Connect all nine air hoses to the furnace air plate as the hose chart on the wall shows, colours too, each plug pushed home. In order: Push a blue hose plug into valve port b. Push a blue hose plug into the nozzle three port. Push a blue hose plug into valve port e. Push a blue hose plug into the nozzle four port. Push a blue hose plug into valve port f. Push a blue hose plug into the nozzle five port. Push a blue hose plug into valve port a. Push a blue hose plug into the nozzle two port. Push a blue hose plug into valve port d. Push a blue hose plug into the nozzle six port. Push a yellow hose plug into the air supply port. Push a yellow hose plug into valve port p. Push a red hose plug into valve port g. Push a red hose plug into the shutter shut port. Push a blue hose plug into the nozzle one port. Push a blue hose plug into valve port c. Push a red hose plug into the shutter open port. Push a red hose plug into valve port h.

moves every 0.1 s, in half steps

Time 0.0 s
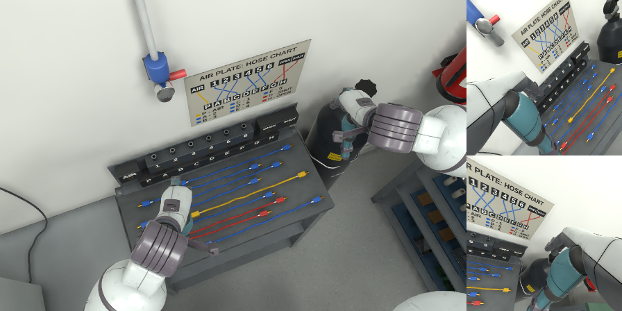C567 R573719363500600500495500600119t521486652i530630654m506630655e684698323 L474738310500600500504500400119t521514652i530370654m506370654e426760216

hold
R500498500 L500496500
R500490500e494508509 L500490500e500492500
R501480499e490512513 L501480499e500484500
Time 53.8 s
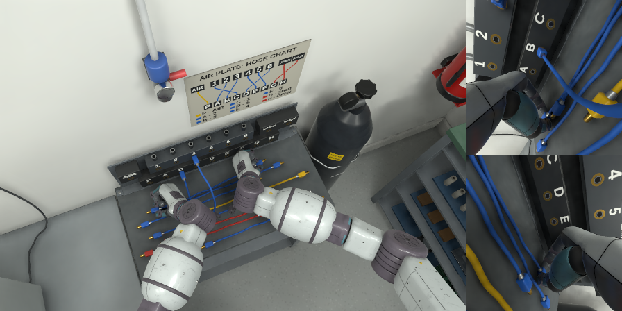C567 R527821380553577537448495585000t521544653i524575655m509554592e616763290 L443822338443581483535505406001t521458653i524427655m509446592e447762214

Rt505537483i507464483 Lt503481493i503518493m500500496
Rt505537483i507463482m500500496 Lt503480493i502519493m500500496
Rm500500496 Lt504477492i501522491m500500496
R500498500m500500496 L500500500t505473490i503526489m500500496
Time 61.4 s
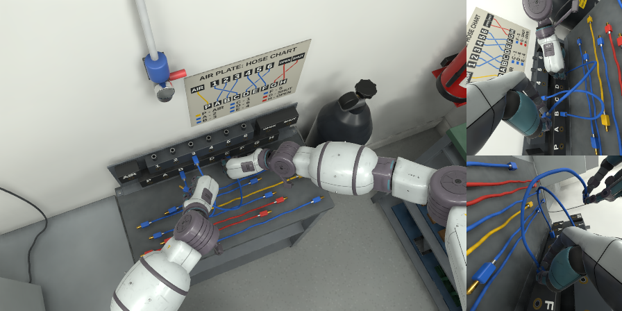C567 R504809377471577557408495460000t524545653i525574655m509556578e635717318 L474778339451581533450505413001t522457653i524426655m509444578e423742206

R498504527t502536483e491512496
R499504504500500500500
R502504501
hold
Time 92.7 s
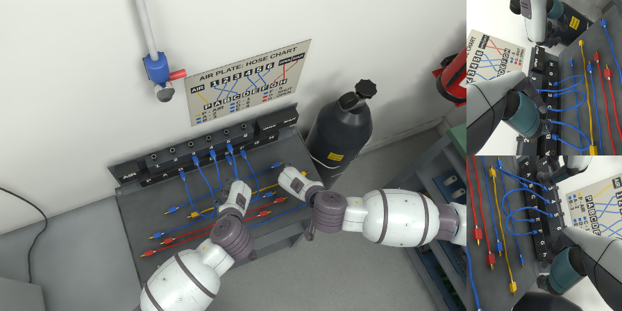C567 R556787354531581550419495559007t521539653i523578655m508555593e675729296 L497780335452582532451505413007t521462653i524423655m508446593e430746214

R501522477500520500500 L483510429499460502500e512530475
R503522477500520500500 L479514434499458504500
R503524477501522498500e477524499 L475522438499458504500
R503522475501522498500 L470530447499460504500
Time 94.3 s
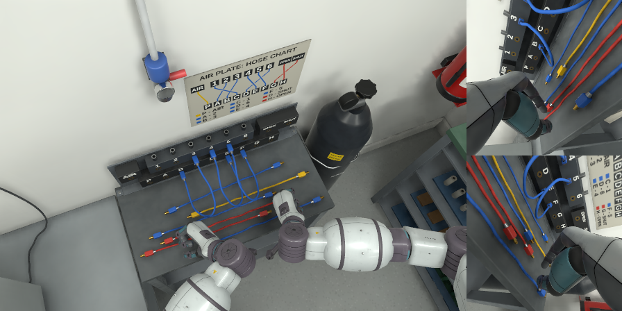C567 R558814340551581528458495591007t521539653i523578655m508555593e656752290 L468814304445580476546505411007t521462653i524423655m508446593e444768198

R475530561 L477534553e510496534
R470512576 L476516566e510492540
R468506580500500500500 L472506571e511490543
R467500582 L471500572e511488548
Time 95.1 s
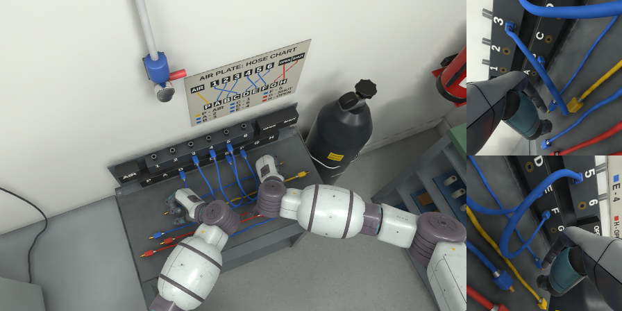C567 R545816373552581528458496591007t521539653i523578655m508555593e637750299 L457817333445580476546504411007t521462653i524423655m508446593e450763217

R481500548 L492500546
R488498530 L499500530
R494498515 L504498517
R500498506
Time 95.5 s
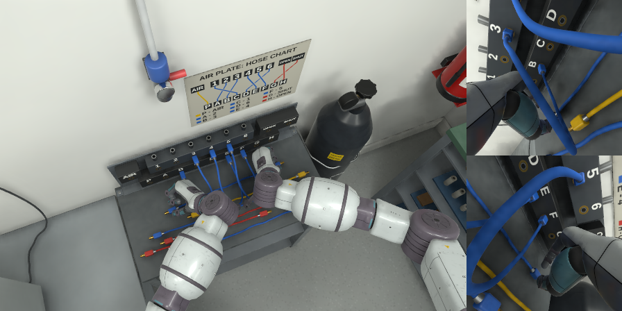C567 R543816378552581528458495591007t521539653i523578655m508555593e633749301 L457817338445580476545505411007t521462653i524423655m508446593e453762222

hold
hold
hold
R499510497 L501510503
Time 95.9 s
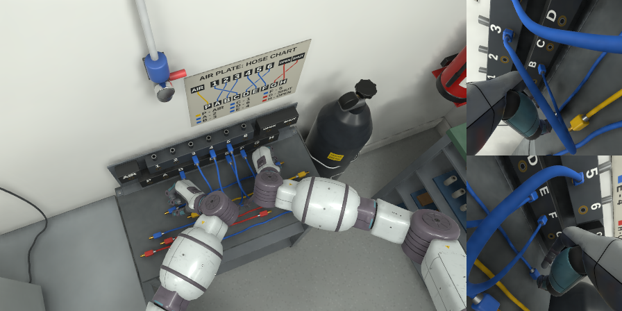C567 R543816379552581528458495591007t521539653i523578655m508555593e633749301 L457817338445580477545505411007t521462653i524423655m508446593e453762222

R499516497 L503516503
R499522497 L504520501
R499518502 L502518501
R500516500 L502516501
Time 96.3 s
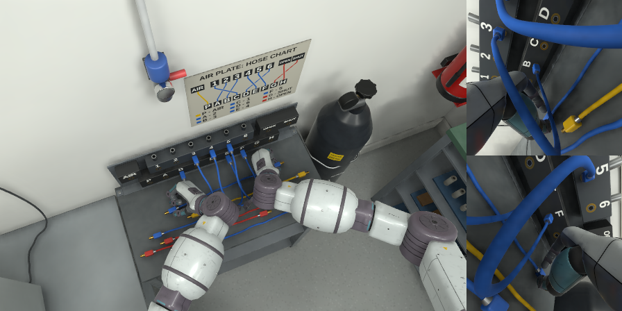C567 R543821378552581528458495591007t521539653i523578655m508555593e632751300 L458821339445580476545505411007t521462653i524423655m508446593e454763223

R500510500 L500512500
R498504499
L500502500
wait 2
Ri500497500 Lt501498500i500501500
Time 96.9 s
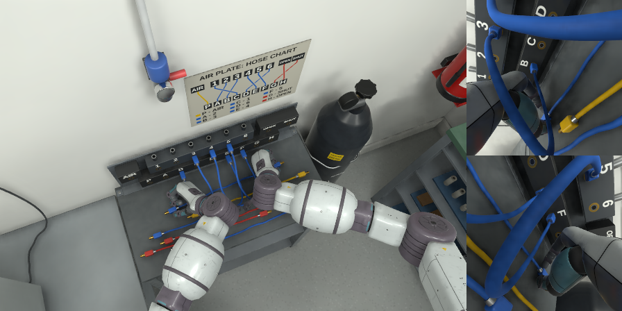C567 R543821378552581528458495591007t521539653i523578655m508555593e631751299 L458822339445580477545505411007t521461653i524423655m508446593e455764223

Rt501503501i501494500 Lt500495500i500504500
Ri501494500
Rt501504501i501494500 Lt500495500i500504500
R500502500499500502500t501506498i501492497m500500499 Lt501494498i501506498
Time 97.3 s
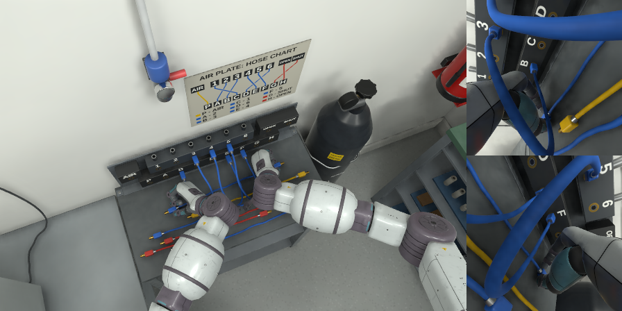C567 R542821378552581529458495591003t521540654i524574656m508555593e631751299 L458822339445580477545505411003t521458654i524425655m508446593e455764222

Rt502520492i504478491m500500496 Lt503480493i504519493m500500497
R502502501t504533486i506467484 Lt504467486i506532486m500501496
Rt505537484i507465483m500500496 Lt505464484i506534483
Ri506465482m500500496 Li506535483m500500496
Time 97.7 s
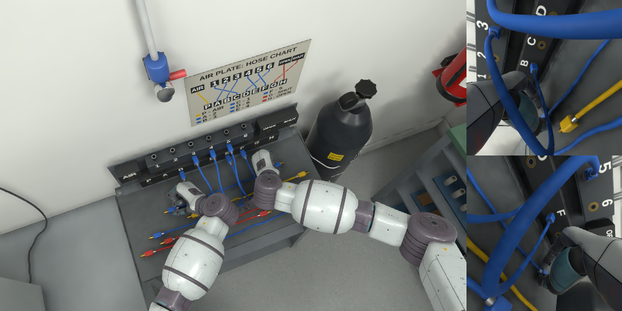C567 R543821378551581528458495591000t520542652i525571655m508555589e632751299 L458822339445580477545505411000t520456652i525427654m508447589e455764222

Rm500500496 Lm500500496
R500498500t507530488i506470486m500500496 L500498500m500500496
R501490498t507529489i505471487m500500496e506490507 L501490498t508465484m500500496
R501480496t507528490i505472488m501500496 L501478498t507471488i505529487m500500496
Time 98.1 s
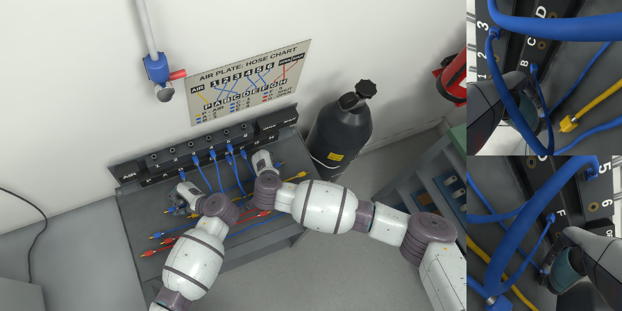C567 R543821378551581528458495591000t519542652i524571655m508555584e632751300 L458822339445580477545505411000t519455652i524427654m508446585e455764222

R501472496t506522493i504479492m501500496 L501472496t506477492i504523491m500500496
R503476497t506516495i503484494m500500496 L502476494t505484495i502517494m500500496
R503484499 L501486496t505485495i500516494
Rm500501498 Lm500499498
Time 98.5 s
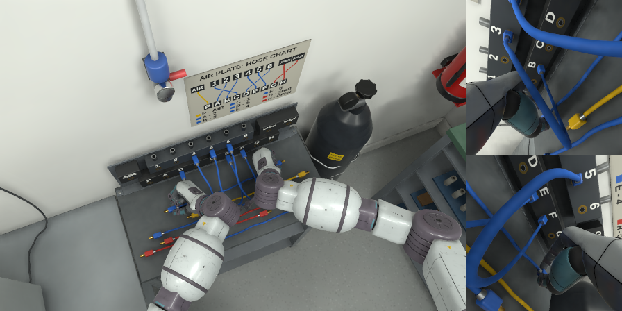C567 R543816377551581528458495591001t521542653i525572655m509555579e634749300 L458817338445580477545505411000t520456653i524426654m509446580e453763222

hold
Lm500498499
hold
R501500496 L501498498
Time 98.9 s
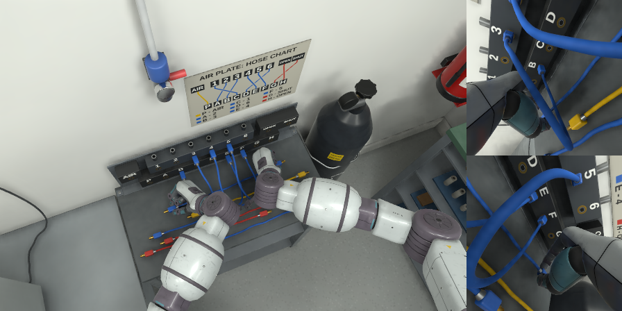C567 R543816377551581528458495591002t521542653i525572655m509556578e634749301 L458817338445580477545505411001t521457653i524427654m509444578e453763222

R504500489 L504498491e491498494
R510498476 L508498480e488500487
R515496457 L513496462e487506473
R525492439 L519494447e484510464
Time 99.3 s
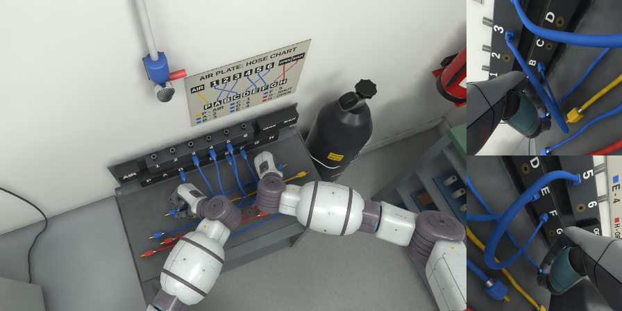C567 R545816373551581528458495590002t521542653i525572655m509556578e637750299 L460816334445580477545505411001t521457653i524427654m509444578e451763219

R532490420t504518494i503481493 L527492433e484512455
R536490409t504522492i503478491 L531490424500500500500t505480493i503519493e483512450
R536484409501498498500t505526490i504474489 L533482423500502500500t505476491i504523491e481510449
R533478412t505529489i505471487 L530478424498504499500t506472489i505526489e480506453
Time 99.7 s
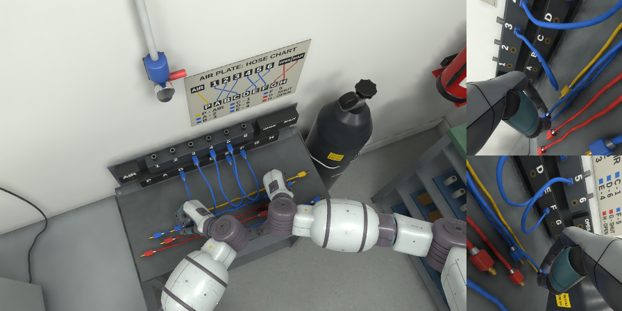C567 R552813355550581529457494590001t521542653i524572655m509556578e649751295 L466813319445581478544506410001t521457653i524427654m509444578e447766209

R527464422499496497500t506533487i506468485 L529466434497510501500t506469487i506530487e473498459
R520450435499492497500t506536484i507464482 L524448445497516501500t506466485i505533484e467486465
R506440453498488499500t507536484 L518440460496524500500t507465485i504535483
R491438468498484499500 L510438474496530500500
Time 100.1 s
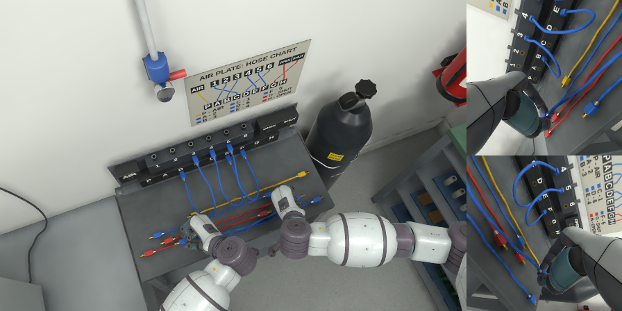C567 R556803341548581533451494587001t521543652i525572655m509556578e658749293 L471804307443580484533505406000t520456652i525427654m509444578e440763200

R481444484499484497500 L500444489495536502500
R471452493499482497500e496478520 L494454500496538500500
R464460498498480499500t507532486i506466484e492478520 L487460506496538500500
R462462502500480500500t506526490i505472488e490480520 L484462509496540500500
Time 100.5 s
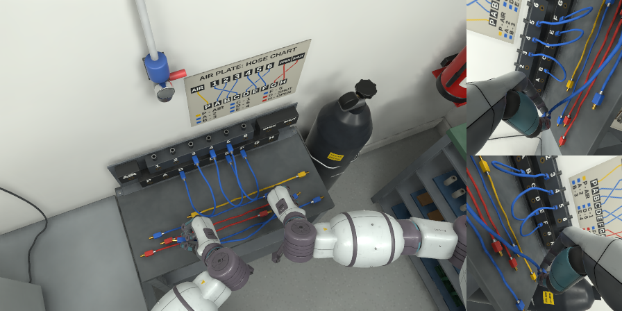C567 R550793339544581539440495580001t521543652i525572655m509556578e658744296 L470793307439579498507503400000t520456653i524427654m509444578e430755195

R461464501500480500500t505520493i503478492m500500499 L483464510496540500500
R460464503500480500500t505515495i503483494 L483464510496540499500
R460464503500480500500 L481462510498540499500e447438470
R460466503499480502500t504516495 L481466510498540499500e450434469
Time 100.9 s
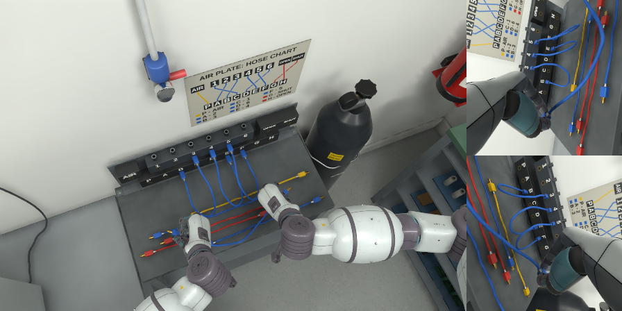C567 R542785340538581545429495570002t522542653i524572655m509556577e655741300 L467786309440579513478500402000t520456653i524427654m509444578e419744189

R457470504499480502500 L483472515498540499500e457440474
R454474507500480500500 L486478520496542499500
R449484510498480499500m500500501 L488490525496542499500
R443486514500480500500t504521493i504480492 L487494532498540499500t509465484
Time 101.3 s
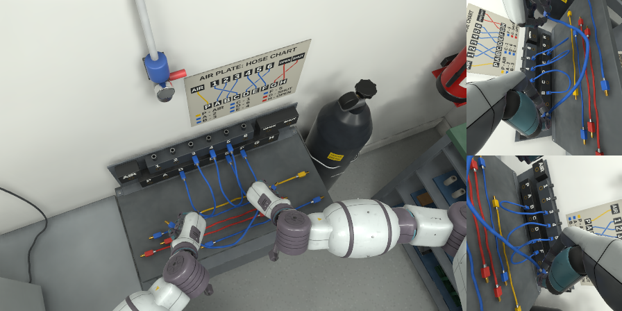C567 R532780341532581550419495559002t522542653i524572655m509556577e651738303 L464782314446579528451497413000t520456653i524427654m509444578e412733185

R436490515499480502500t503519494i503481493 L490504537496540499500
R434494514499480502500t504522492i504478491e465490518 L491508538496542499500
R433494516499480502500t505526490i504474489e464486520 L493510540496542499500
R434494519499480502500t505530488i505471487 L491510539498540499500
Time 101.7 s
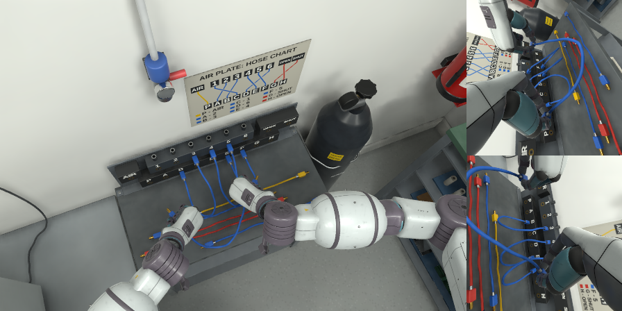C567 R518778344524581554412495547001t522542653i525572655m509556578e643736307 L463783321455580541428495431000t521456652i524427654m509444578e408725187

R435498517500478500500t505533487i505468485 L491510539498540499500
R436496515500478500500t506536484i507465482 L491510539496540499500
R443496514499482502500 L489516543496536499500
R452496513499486502500 L486526546498530499500
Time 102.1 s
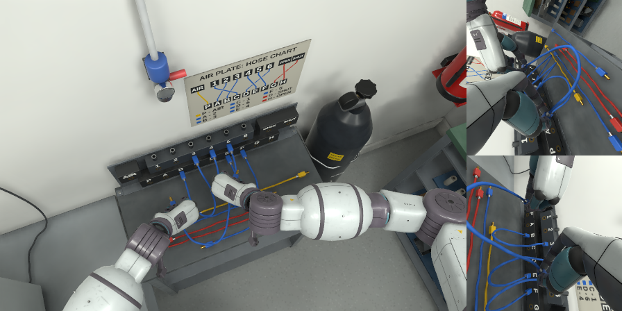C567 R504777348517581557406496534001t521543652i525571655m509556578e635735310 L462786330467580550412493453000t521456652i524427654m509444578e407718194

R467498508499488502500 L484544550499522497500
R478498506501492503500 L483556553499514497500e517508550
R491498505t506532487i506468485 L481564553
Rt506526490i505473488m500500499 L480562550
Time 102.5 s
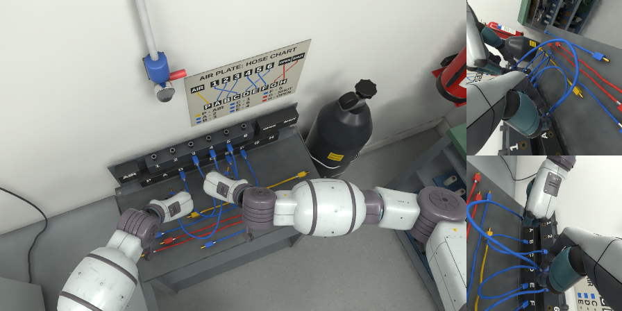C567 R499777349513581558404495528001t521543652i524572655m509556578e631735311 L459797341474581552407494464000t521456652i524427654m509444578e410720204

Rt505520493i503480492m500501498 L482558545
Rt505516495i503484494m500500499 L484548539
Rt504516495 L487536532
Rm500499501 L490526524
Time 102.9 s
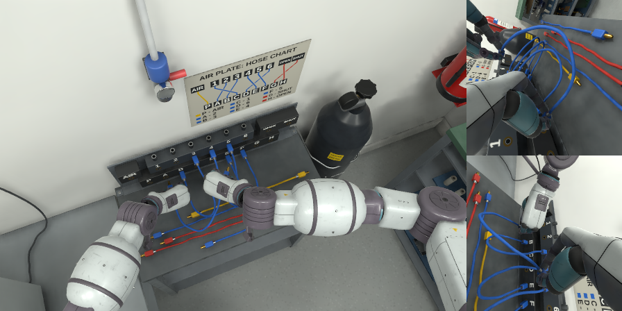C567 R499777349513581558404495528002t522542653i524572655m509556577e632735311 L455808349474581552407494464000t521456652i524427654m509444578e415725211

L494518515
L496512509t508471488i505529487
Lt507477492i503523491m500499498
Lt506484495i502516494
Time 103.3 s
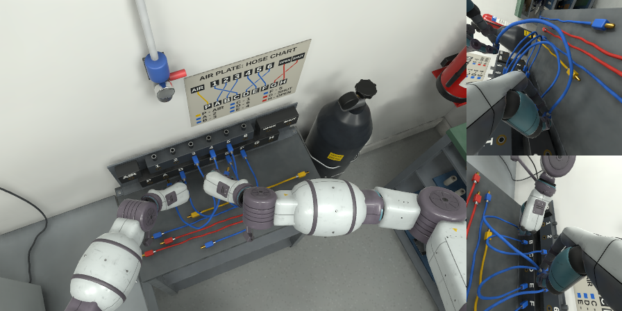C567 R499777349513581558404495528002t522542653i525572655m509556578e632735311 L454810351474581552407494463001t522456653i524427654m509444578e417727213

Lt505484495i502515495m500500499
Lm500501501
hold
L499500502
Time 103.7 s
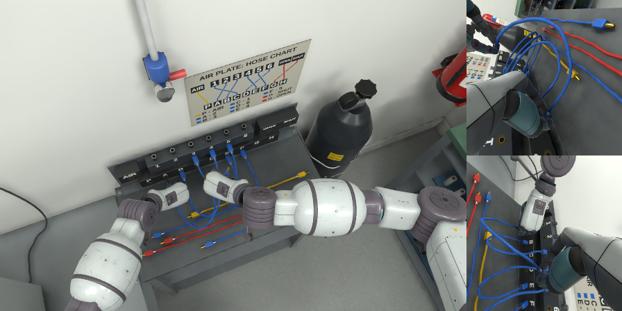C567 R499777349513581558404495528002t522542653i525572655m509556578e632735311 L454810351474581552407494463001t524457653i524426654m509444578e417727213

L496500505502506501500
L493500506502512501500
L491502507502510501500e503500508
L493502508502506501500t502483495
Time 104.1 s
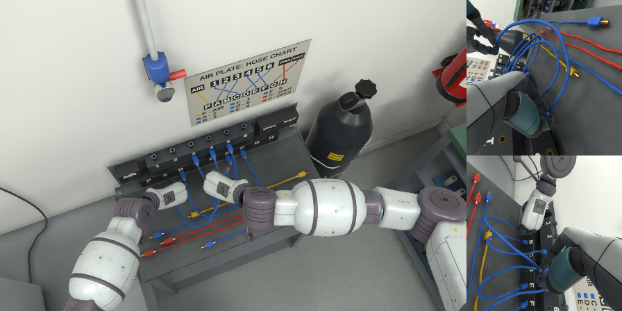C567 R499777349513581558404495528002t522542653i525572655m509556578e632735311 L453811353477580555405494469001t524457653i524426654m509444578e418728214

L494500509
L496500509
L496500509
L496500509
